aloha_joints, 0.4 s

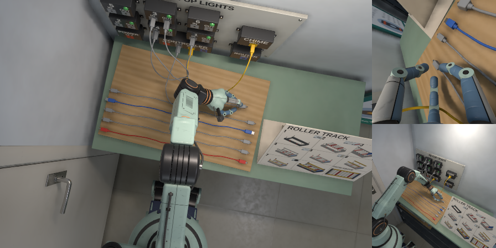R joints -4 46 88 112 -65 137, 552 -171 912, 5 -83 -56, -3 56 -83, 25, tips 0 -21 146, 18 10 147, -18 11 146. Torso joints 270. Base. Camera 347 27 2015, 8 -1 -100, 17 -98 2
[-0.064, 0.807, 1.530, 1.960, -1.128, 2.395, 0.18, 0.000, -0.021, 0.146, 0.018, 0.010, 0.147, -0.018, 0.011, 0.146, 0.270, 0.000, 0.000, 0.000]

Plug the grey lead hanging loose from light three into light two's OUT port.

[-0.022, 0.843, 1.518, 1.909, -1.089, 2.418, 0.18, 0.000, -0.021, 0.146, 0.018, 0.011, 0.147, -0.018, 0.011, 0.147, 0.270, 0.000, 0.000, 0.000]
